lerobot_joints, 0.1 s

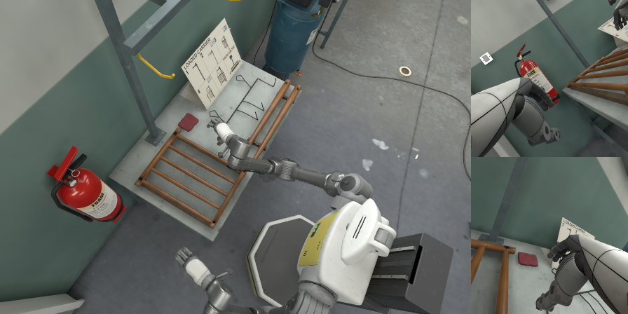R joints 36 15 -20 101 -18 -90 56, 739 -241 144, 38 -8 -92, 78 -51 37, 83, tips 11 1 134, 25 100 136, 7 100 136, -12 101 132. L joints -2 12 26 130 -137 65 159, 534 299 104, 56 -10 -82, -81 14 -57, 46, tips 13 -20 134, 25 -82 135, 7 -82 135, -11 -82 131. Torso joints 432. Base. Camera 418 316 1373, 13 -38 -92, -86 -50 9
{"right_j1.pos": 36.2, "right_j2.pos": 15.0, "right_j3.pos": -19.5, "right_j4.pos": 100.8, "right_j5.pos": -18.4, "right_j6.pos": -90.0, "right_j7.pos": 56.2, "right_grip.pos": 80, "right_thumb_x.pos": 10.5, "right_thumb_y.pos": 1.4, "right_thumb_z.pos": 134.2, "right_index_x.pos": 24.8, "right_index_y.pos": 100.5, "right_index_z.pos": 135.6, "right_middle_x.pos": 6.6, "right_middle_y.pos": 100.4, "right_middle_z.pos": 135.6, "right_ring_x.pos": -11.5, "right_ring_y.pos": 101.2, "right_ring_z.pos": 131.8, "left_j1.pos": -2.1, "left_j2.pos": 11.9, "left_j3.pos": 25.8, "left_j4.pos": 130.1, "left_j5.pos": -136.9, "left_j6.pos": 64.8, "left_j7.pos": 159.3, "left_grip.pos": 44, "left_thumb_x.pos": 13.5, "left_thumb_y.pos": -19.7, "left_thumb_z.pos": 134.2, "left_index_x.pos": 24.6, "left_index_y.pos": -81.7, "left_index_z.pos": 135.1, "left_middle_x.pos": 6.5, "left_middle_y.pos": -81.5, "left_middle_z.pos": 134.9, "left_ring_x.pos": -11.2, "left_ring_y.pos": -82.3, "left_ring_z.pos": 131.3, "t1.pos": 432.3, "forward.pos": 0.0, "left.pos": 0.0, "turn_left.pos": 0.0}

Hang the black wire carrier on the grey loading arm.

{"right_j1.pos": 35.2, "right_j2.pos": 16.6, "right_j3.pos": -15.2, "right_j4.pos": 101.5, "right_j5.pos": -19.2, "right_j6.pos": -92.7, "right_j7.pos": 60.3, "right_grip.pos": 94, "right_thumb_x.pos": 9.1, "right_thumb_y.pos": -5.9, "right_thumb_z.pos": 134.2, "right_index_x.pos": 24.7, "right_index_y.pos": 108.0, "right_index_z.pos": 135.6, "right_middle_x.pos": 6.6, "right_middle_y.pos": 108.1, "right_middle_z.pos": 135.6, "right_ring_x.pos": -11.5, "right_ring_y.pos": 107.7, "right_ring_z.pos": 131.8, "left_j1.pos": -2.1, "left_j2.pos": 11.9, "left_j3.pos": 25.8, "left_j4.pos": 130.1, "left_j5.pos": -136.9, "left_j6.pos": 64.9, "left_j7.pos": 159.4, "left_grip.pos": 44, "left_thumb_x.pos": 13.4, "left_thumb_y.pos": -19.7, "left_thumb_z.pos": 134.2, "left_index_x.pos": 24.6, "left_index_y.pos": -81.8, "left_index_z.pos": 135.1, "left_middle_x.pos": 6.5, "left_middle_y.pos": -81.6, "left_middle_z.pos": 134.8, "left_ring_x.pos": -11.2, "left_ring_y.pos": -82.2, "left_ring_z.pos": 131.2, "t1.pos": 431.7, "forward.pos": 0.0, "left.pos": 0.1, "turn_left.pos": 0.0}
